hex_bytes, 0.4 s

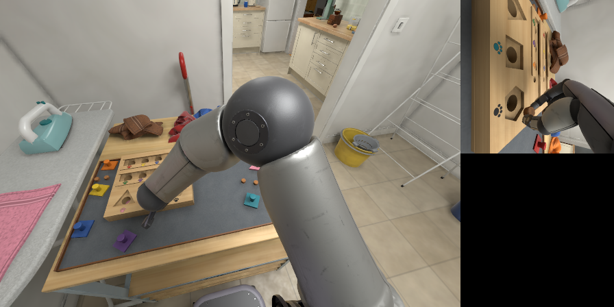R -175 476 308, 33 87 35, -68 -4 73, 5, tips 13 27 104, 13 53 105, 5 37 57, -8 35 51. Base. Head -12 47. Camera 1400, 0 73 68, 100 0 0

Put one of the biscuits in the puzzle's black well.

87B8098468007F57E1FFF800800800800800800800800800800800800800800800800800
